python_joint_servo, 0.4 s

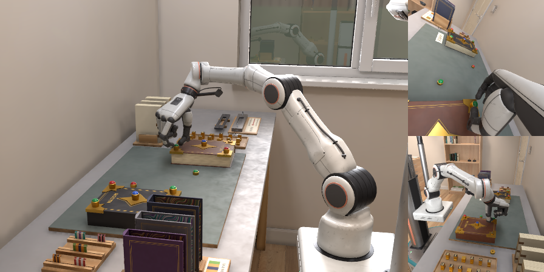R joints 43 42 53 4 111 -136, 624 -334 873, 4 4 -100, 57 82 6, 11, tips 24 43 155, 25 90 157, 9 61 100, -14 58 85, -31 57 77. Torso joints 301. Base. Camera 297 1259 1423, 13 -95 -30, -99 -14 1
arm.servo_j([0.755, 0.736, 0.928, 0.068, 1.931, -2.379])
arm.gripper.move(0.011)
arm.move_thumb(0.024, 0.043, 0.155)
arm.move_index(0.025, 0.090, 0.157)
arm.move_middle(0.009, 0.061, 0.100)
arm.move_ring(-0.014, 0.058, 0.085)
arm.move_little(-0.031, 0.057, 0.077)
torso.move(0.301)
base.move(0.000, 0.000, 0.000)

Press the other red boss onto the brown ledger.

arm.servo_j([0.715, 0.660, 0.993, 0.108, 1.857, -2.252])
arm.gripper.move(0.018)
arm.move_thumb(0.024, 0.039, 0.155)
arm.move_index(0.024, 0.095, 0.157)
arm.move_middle(0.009, 0.062, 0.105)
arm.move_ring(-0.014, 0.059, 0.091)
arm.move_little(-0.030, 0.056, 0.084)
